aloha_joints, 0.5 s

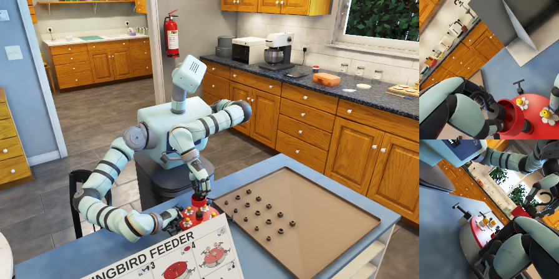R joints 46 62 -18 88 -86 106 73, 487 -247 41, -8 42 -91, -16 89 42, 0, tips 18 37 68, 15 38 104, 5 37 63. L joints 129 12 -81 76 115 -114 141, 498 -157 150, 1 0 -100, -97 -22 -1, 16, tips 13 -23 104, 19 -53 105, 7 -49 105. Torso joints 157. Base. Camera 1172 -576 752, -74 50 -45, 57 82 -1
[2.249, 0.212, -1.422, 1.324, 2.000, -1.983, 2.454, 0.19, 0.013, -0.023, 0.104, 0.019, -0.053, 0.105, 0.007, -0.049, 0.105, 0.810, 1.090, -0.317, 1.541, -1.498, 1.849, 1.269, 0.00, 0.018, 0.037, 0.068, 0.015, 0.038, 0.104, 0.005, 0.037, 0.063, 0.157, 0.000, 0.000, 0.000]

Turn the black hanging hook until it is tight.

[2.049, 0.328, -1.221, 1.505, 1.718, -1.810, 1.930, 0.01, 0.015, -0.051, 0.092, 0.017, -0.037, 0.099, 0.005, -0.037, 0.098, 0.808, 1.091, -0.316, 1.542, -1.497, 1.849, 1.269, 0.00, 0.018, 0.037, 0.067, 0.015, 0.040, 0.104, 0.005, 0.037, 0.063, 0.157, 0.000, 0.000, 0.000]
